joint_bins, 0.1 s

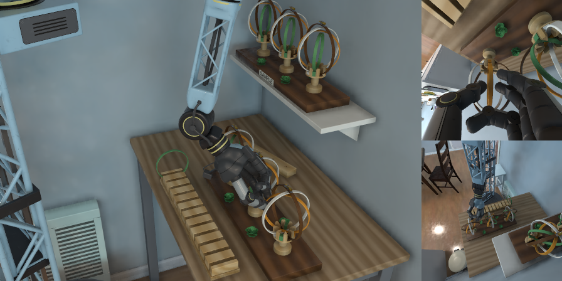R joints 48 77 -5 115 6 -53 -77, 414 -520 190, 32 -59 -74, 90 43 5, 16, tips 0 -23 176, 30 18 178, 0 17 177, -30 -25 119. Torso joints 943. Base. Camera -367 -1114 949, 60 61 -51, 71 -70 0

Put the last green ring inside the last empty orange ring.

128 128 128 128 128 128 128 28 128 128 128 128 128 128 128 128 129 128 128 128 128 128 128 128
